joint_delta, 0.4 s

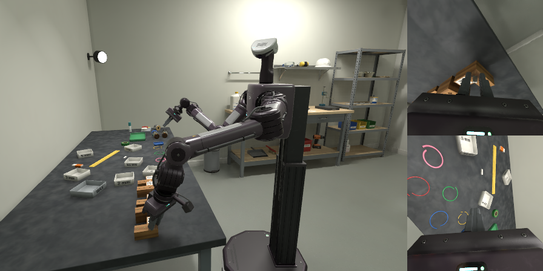R joints 39 -10 39 97 -47 -91 100, 652 -329 1048, 68 10 -73, 73 -3 68, 0. L joints 80 72 -93 62 -59 18 53, 542 544 895, 32 -20 -92, 51 86 -1, 18. Torso joints 745. Base. Camera 375 1181 1359, 0 -97 -25, -100 0 0

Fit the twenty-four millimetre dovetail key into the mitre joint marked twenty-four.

R500499501501499499499500 L504502502502495499500506 B500500500
